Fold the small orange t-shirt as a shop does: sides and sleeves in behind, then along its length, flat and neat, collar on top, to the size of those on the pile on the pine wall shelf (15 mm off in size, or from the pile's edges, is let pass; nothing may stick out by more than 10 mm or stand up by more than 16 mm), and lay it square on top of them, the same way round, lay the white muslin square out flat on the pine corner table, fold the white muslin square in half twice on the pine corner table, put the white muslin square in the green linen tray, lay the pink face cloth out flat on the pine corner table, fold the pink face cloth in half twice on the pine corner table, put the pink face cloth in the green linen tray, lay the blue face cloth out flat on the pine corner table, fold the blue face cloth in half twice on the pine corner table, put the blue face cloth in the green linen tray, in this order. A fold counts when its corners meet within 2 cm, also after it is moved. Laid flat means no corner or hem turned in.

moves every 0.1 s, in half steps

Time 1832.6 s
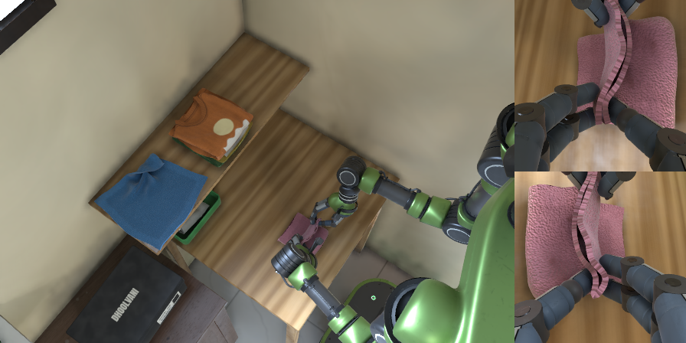C564 R528909404436574481429451551000t500490647i512507647m488507647e625852381 L513908385497574567571549449000t500509647i512491648m488493647e559852292

R479518513 L479518513497498497500
R481516513 L481516513
R483514512 L483516512
R485514511 L484514510
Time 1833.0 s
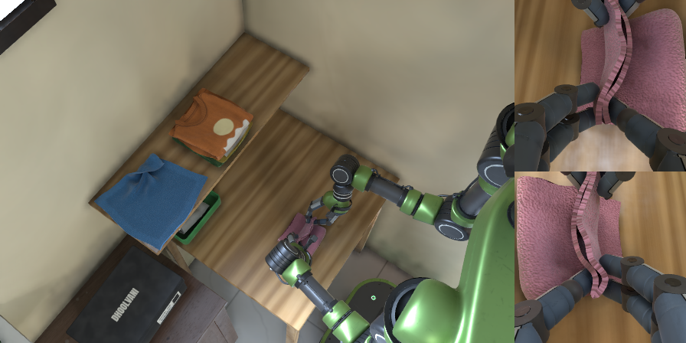C564 R524911407437575480428453551000t500490647i512507647m488507647e621852383 L510911388498575566572547449000t500509647i512491648m488493647e556852295

R486512509 L486512509
R486512509 L488510508
R490512508 L488510508
R490510508 L490508508
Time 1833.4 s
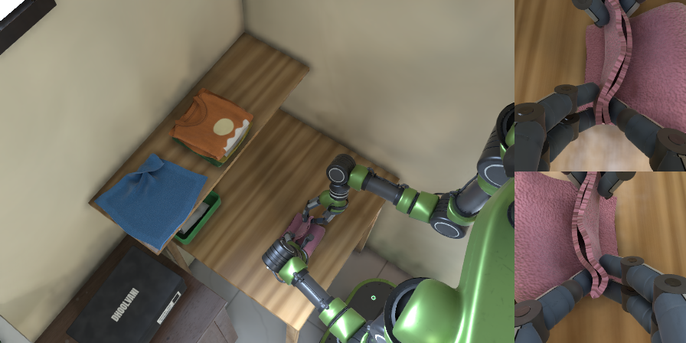C564 R522914408437575480428453551000t500490647i512507647m488507647e618852385 L508913389498575566572547449000t500509647i512491648m488493647e554851298

R493506504 L493506504
hold
hold
hold
hold
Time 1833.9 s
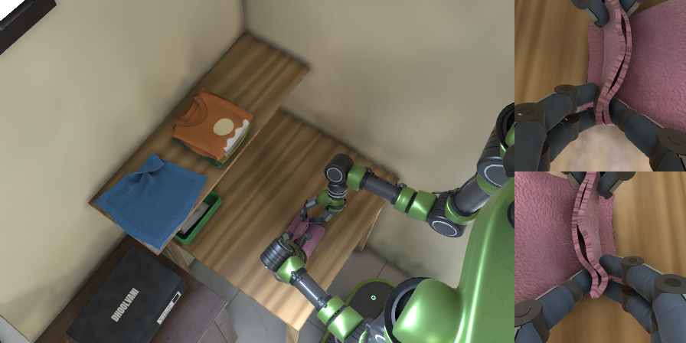C564 R521914409437575480428453551000t500490647i512507647m488507647e617851386 L507914390498575566572547449000t500509647i512491648m488493647e553851299

hold
L501498497
R503498497 L503498497
hold
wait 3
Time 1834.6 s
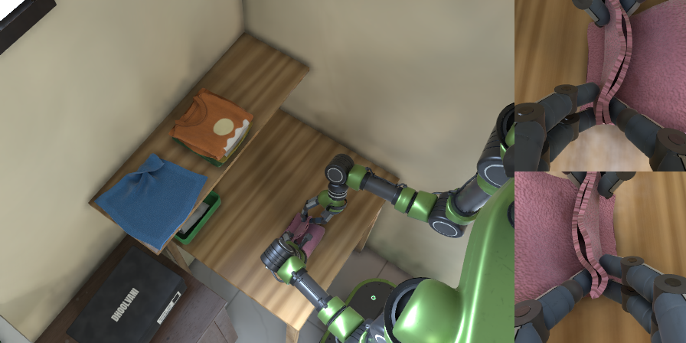C564 R521914409437575480428453551000t500490647i512507647m488507647e617851386 L507914390498575566572547449000t500509647i512491648m488493647e553851298

R498498501 L500500500
R497500503 L498500501
R495500504 L497502503
R497504503 L497504503
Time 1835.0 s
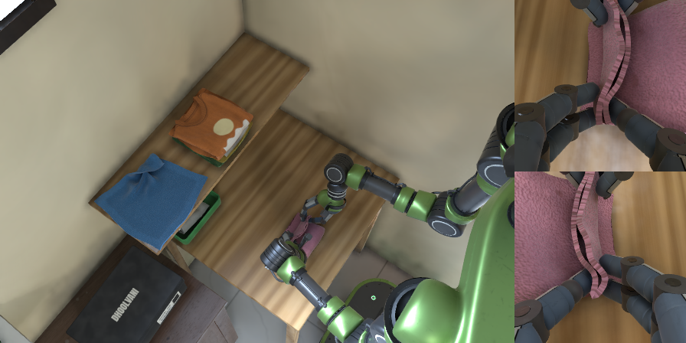C564 R520914409437575480428453551000t500490647i512507647m488507647e617851386 L506914390498575566572547449000t500509647i512491648m488493647e553851299

R496506501 L497506503
R498508501 L498508501
R498510501 L498510501
R500512500 L499512498
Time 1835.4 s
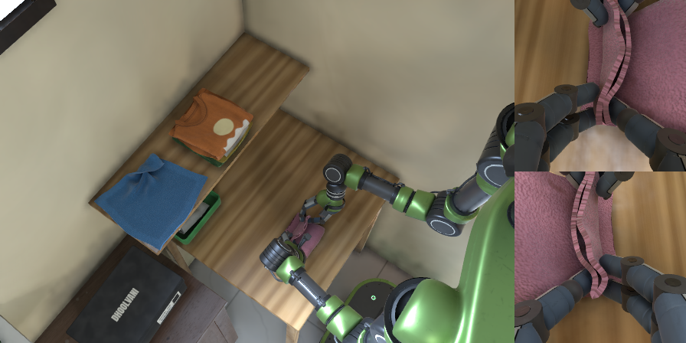C564 R520916410437575480428453551000t500490647i512507647m488507647e616851386 L506916390498575566572547449000t500509647i512491648m488493647e552851299

R500512500 L502512499
R501512497 L502512499
R501508497 L502510499
hold
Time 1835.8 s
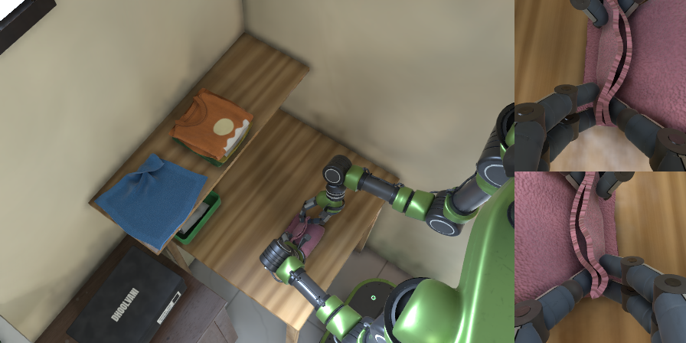C564 R520918410437575480428453551000t500490647i512507647m488507647e615851387 L506918390498575566572547449000t500509647i512491648m488493647e552851300

hold
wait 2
R498498501t500514493i500491495m500491495 L498498501t500486493i500511495m500509495
R495498504t500500497i500504498m500504498 L496496501t500501497i500498498m500496498
R493496504t500484499i500518500m500518500 L493494504t500517499i500484499m500481500
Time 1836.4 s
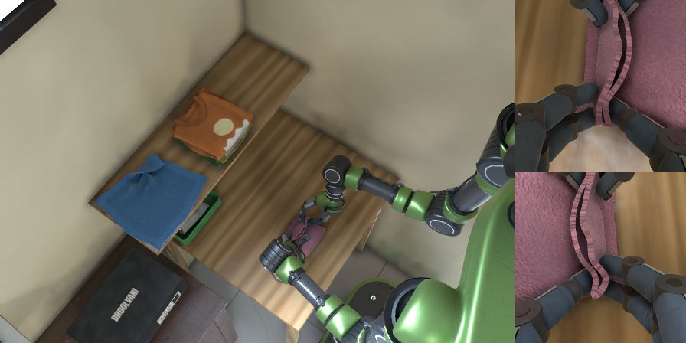C564 R520918410437575480428453551001t500490646i512508647m488508647e615851387 L506918391498575566572547449001t500509646i512491647m488492647e551851300

R491494505t500478500i500522500m500523500 L491494505t500522499i500479499m500477500
R491494505t500478500i500521500m500521500 L492492507t500523500i500479500m500478500
R493494504t500485500i500512500m500512500 L492492507t500516500i500488500m500488500
R493494504t500490500i500505500 L491494505t500511500i500496500m500496500
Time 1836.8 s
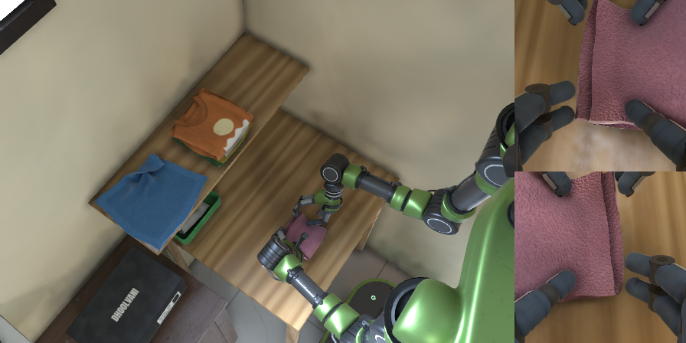C564 R518917411437575480428453551040t500471645i512528647m488528647e614851388 L504917391498575566572547449040t500529645i512471647m488471647e550851301

R494494506t500493500i500501500m500501500 L493494504
R492494507 L493494504t500505500
R491494505 L493494504t500503500
R491494505t500498500 L491494505t500501500
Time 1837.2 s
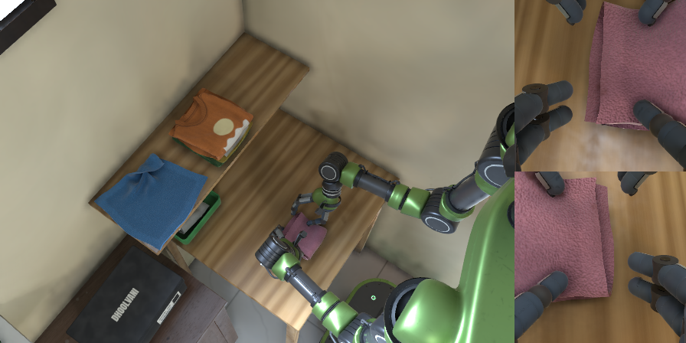C564 R517916412437575480428453551050t500464645i512531647m488530647e612851388 L503916393498575566572547449050t500537645i512470647m488470647e549851302

R493494504t500500501 L492494507t500499500
R495494504t500501500 Lt500498500
Rt500503500 Lt500497500
Rt500503500 Lt500497501
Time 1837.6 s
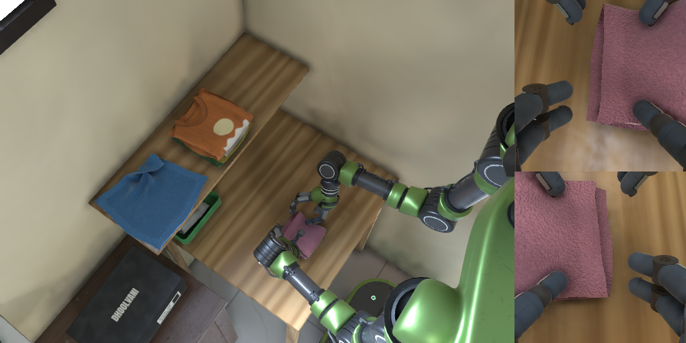C564 R516916413437575480428453551049t500464645i512531647m488530647e611851389 L502916393498575566572547449049t500536645i512470647m488470647e548851303

Rt500503500 Lt500496501
Rt500503500
Rt500503500 Lt500497500
Rt500502500
Rt500501500
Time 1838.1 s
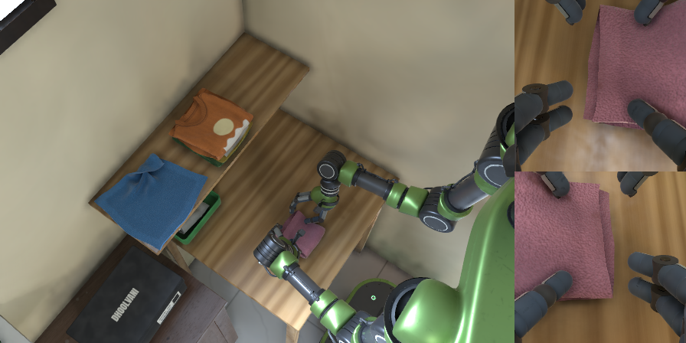C564 R515915413437575480428453551045t500469645i512531647m488530647e611851389 L502915394498575566572547449044t500531646i512470647m488470647e548851303

hold
R501504497 L502504499
R501510497 L504510499t500501500
R501512497 L504512499
R502512499 L504510499
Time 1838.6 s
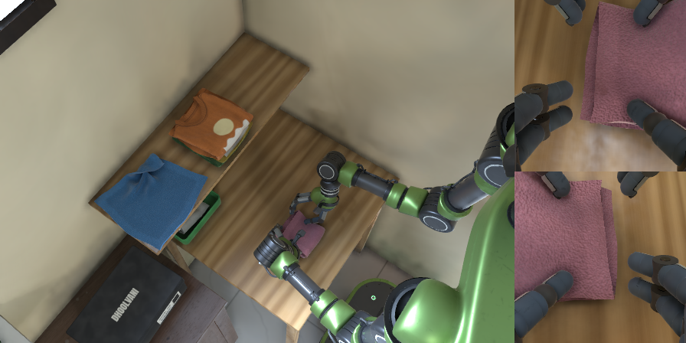C564 R515917412437575480428453551045t500469645i512531647m488530647e611851389 L502917394498575566572547449044t500531646i512470647m488470647e548851303

R507508496 L507506496
R512504492t500499500 L512504492
R519502487 L518502485
R525500481t500497501 L525502481
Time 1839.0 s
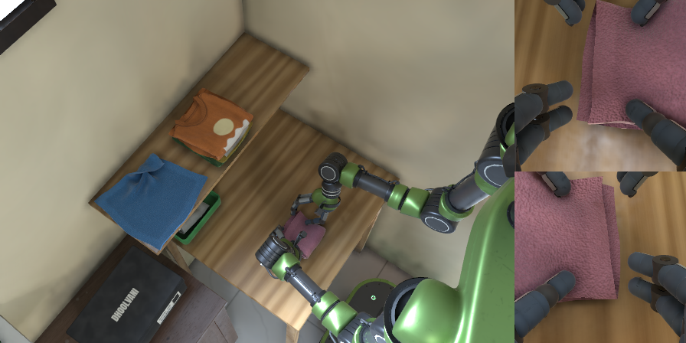C564 R517917412437575480428453551043t500471645i512531647m488530647e612851389 L503917393498575566572547449043t500530645i512470647m488470647e549851302

R532500476 L532500476t500503500
R539500472t500496501 L539502472
R546502467t500496501 L546500467t500504500
R553500463t500496501 L553502463
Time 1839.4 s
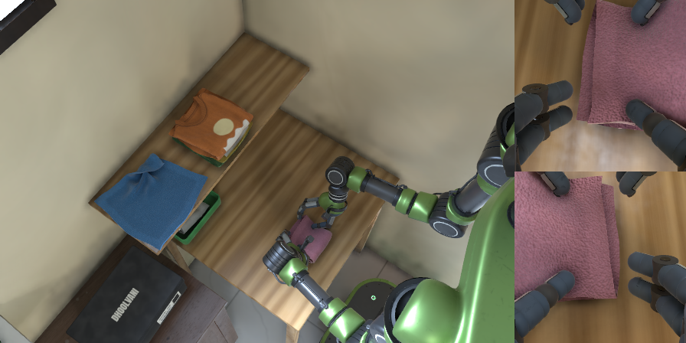C564 R523917408437575480428453551044t500470645i512531647m488530647e618851385 L509917388498575566572547449043t500530645i512470647m488470647e553851298

R557502457 L558500459t500504501
R561502456t500495501 L560500459t500504501
R561502456 L559500457
R560502459 L560502459t500504501
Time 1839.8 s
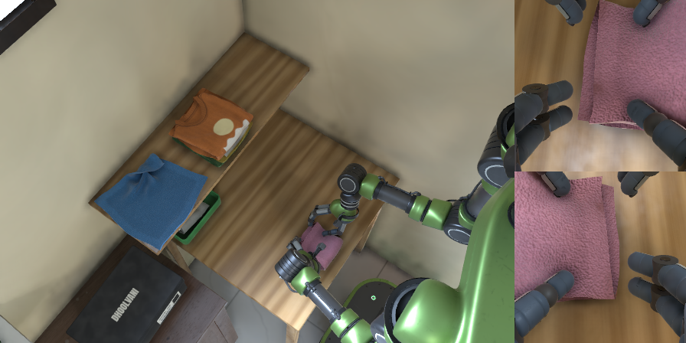C564 R531917401437575480428453551044t500469646i512531647m488530647e627852380 L518917382498575566572547449044t500531645i512470647m488470647e560852290

R554502460 L556502460t500504501
R549502464t500495500 L551502464
R542502469 L542500469
R538502474 L536500475
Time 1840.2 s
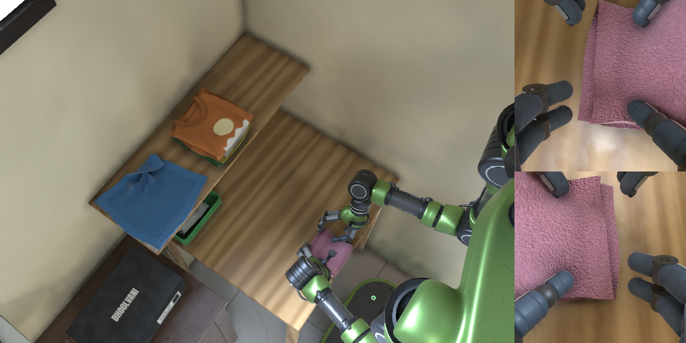C564 R539917396437575480428453551045t500469645i512531647m488530647e634851376 L525917377498575566572547449044t500531646i512470647m488470647e565851283

R531500479 L529502480
R524502483t500495501 L524502483
R517502488 Lt500504500
R510502492 L510502492500502500500
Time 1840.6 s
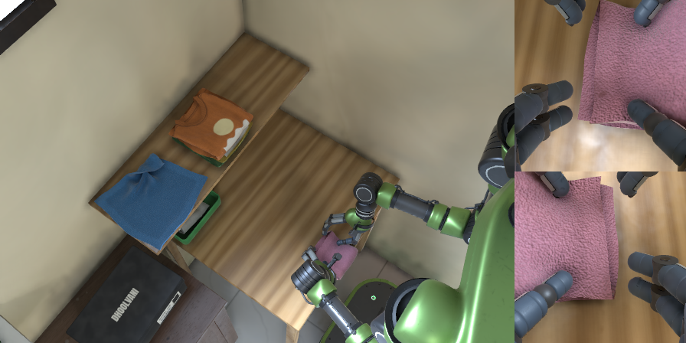C564 R542917394437575480428453551045t500468645i512531647m488530647e638850374 L528917375498575566572547449045t500531645i512470647m488470647e568850280

hold
hold
Lt500504501
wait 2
R502492499t500491500i500504500m500504500 L501492497501500502500t500509501i500496500m500496500
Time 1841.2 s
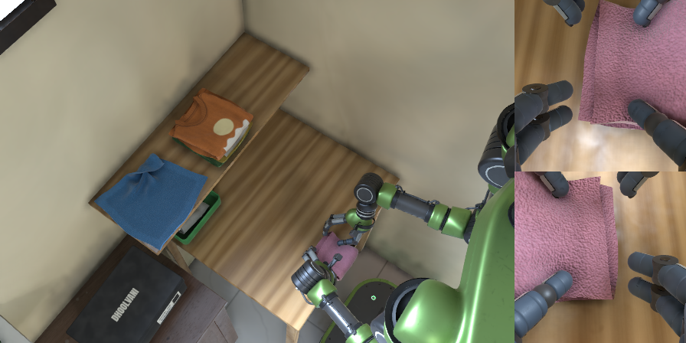C564 R542917394437575480428453551046t500468646i512531647m488530647e639850373 L528917375498575566572547449045t500532645i512470647m488470647e568850280

R502482499501500502500t500487500i500507500m500508500 L501482497t500513500i500492500m500492500
R503474501503500503500t500486500m500507500 L501474497501500504500t500514500
R504470501t500489500 L501470497503500503500t500511499i500495500m500495500
R506468498504500505500 L505468496504500505500
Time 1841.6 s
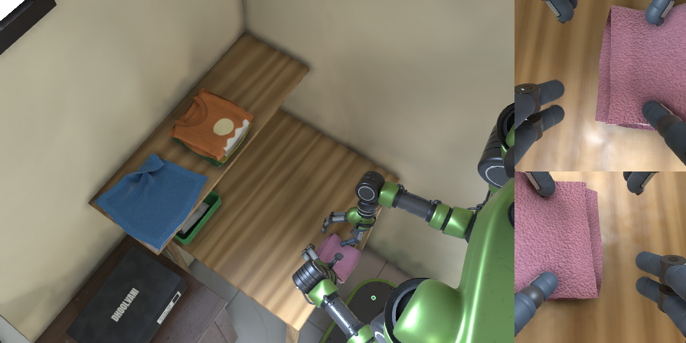C564 R542914394436574481429452551065t500455646i512537647m488537647e640850373 L528914375497574567571549449065t500545645i512462647m488463647e569850278

R511470494504500505500 L508468493504500505500
R521474487505500509500t500504500 L519474487504500507500t500496500
R529478480506500511500t500507500 L529478480507500508500t500493500
R541484471508500512500t500507500 L539484472508500512500
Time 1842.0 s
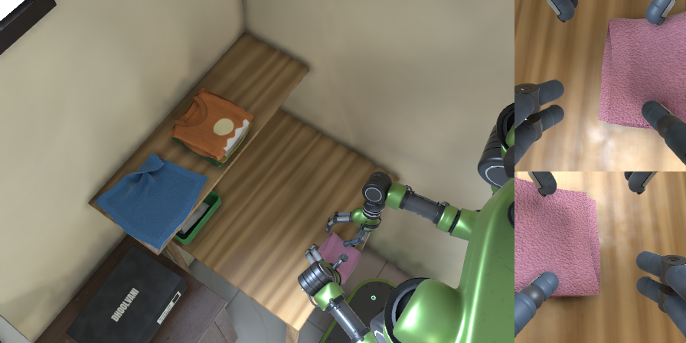C564 R545910392433572483431447549063t500458646i512537647m488537647e645848370 L531909373494572569569552451063t500542645i512462647m488462647e571849274

R546486467509500514500 L547486465511500513500
R551490464509500514500t500502500 L551490464511500513500
R549492464509500514500 L551492464511500513500
R547498465509500514500 L547498465509500514500
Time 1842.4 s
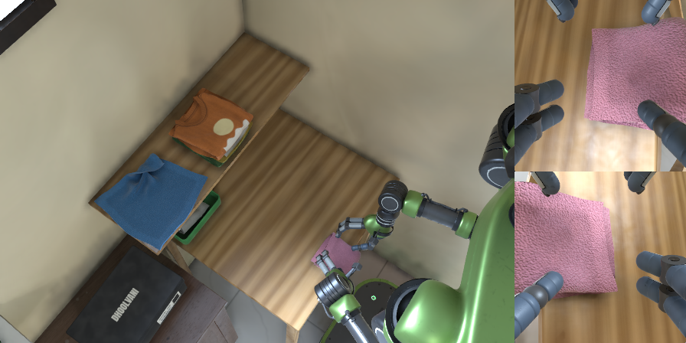C564 R553908387428568486435440546060t500460646i512537647m488537647e656844366 L539908367489568573565560454060t500540645i512462647m488462647e576845263

R544504468511500513500 L544504468509500514500
R541510471511500513500 L540510469509500514500
R540514474508500512500 L537514473510500511500
R536518475508500512500 L536516475510500511500
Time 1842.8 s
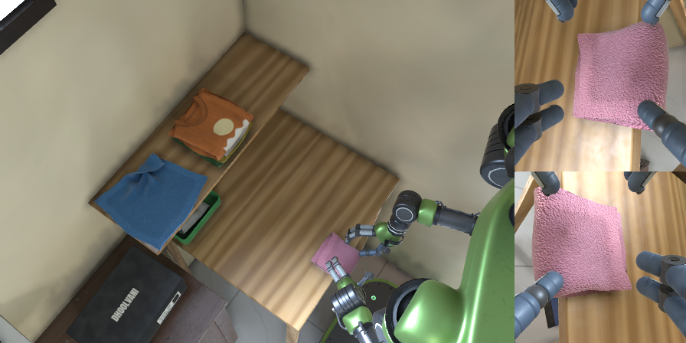C564 R559909382423563490439433543060t500460646i512537647m488537647e666839364 L545909363484563576561567457060t500540645i512462647m488462647e576841253

R533522478508500512500 L532522476510500511500
R528528482508500512500 L527528480508500512500
R521534487508500512500 L520534485508500512500
R514538491508500512500 L514538491508500512500
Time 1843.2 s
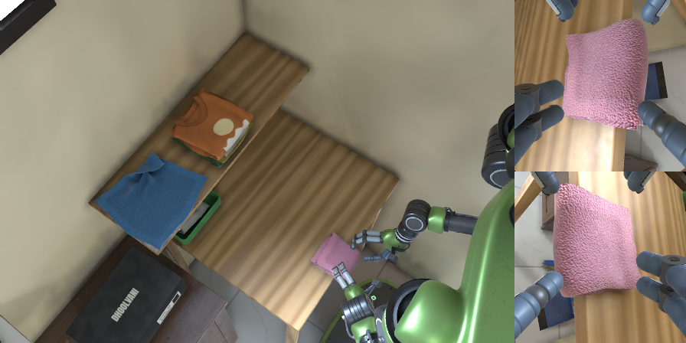C564 R563914379419558492444427540060t500460646i512537647m488537647e672835364 L549914360480558579556573460060t500540645i512462647m488462647e571838246

R509540495508500510500 L507540496508502512500
R502538499507500508500 L501538497
R498536501 L496536501504500505500
R493532504503500503500 L493532504503500503500
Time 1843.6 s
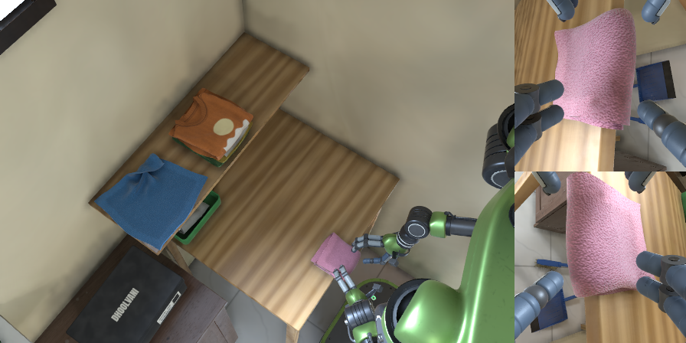C564 R563920379417555494447424537060t500460646i512537647m488537647e673835367 L549919360478555581553576462060t500540645i512462647m488462647e568838245

R491528505 L492528507
hold
R497510503
hold
